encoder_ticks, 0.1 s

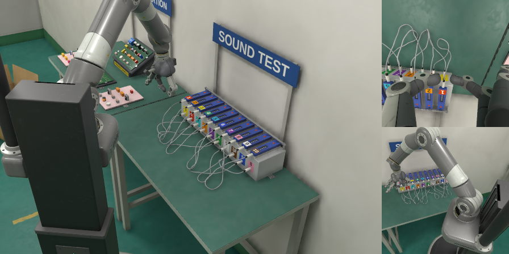R joints 21 44 6 93 -25 48 -62, 634 -197 992, 2 -8 -100, 75 66 -4, 18, tips 0 -22 158, 30 123 159, 0 20 160, -30 125 157. Torso joints 889. Base. Camera -973 -443 1912, 82 7 -57, 9 -100 1
2292,2550,2116,3103,1764,2599,1341,18,0,-22,158,30,123,159,0,20,160,-30,125,157,889,0,0,2048

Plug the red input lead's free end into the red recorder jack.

2297,2506,2126,3140,1785,2606,1356,54,0,-41,165,30,125,157,0,41,168,-30,125,158,889,0,0,2048
